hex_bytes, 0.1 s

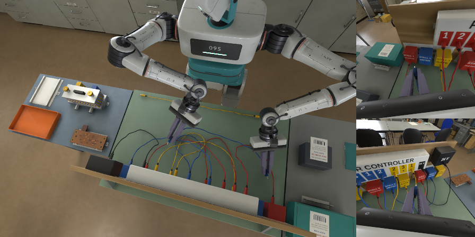R -119 822 225, -48 70 -52, -74 0 67, 13. L 286 914 91, 6 71 -70, -100 0 -9, 13. Base. Camera 1096, -10 93 36, 99 11 0

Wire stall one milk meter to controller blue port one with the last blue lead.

7F66C080A8A87FE76BFFF7FF83E8DD7637F688CFFF800800800
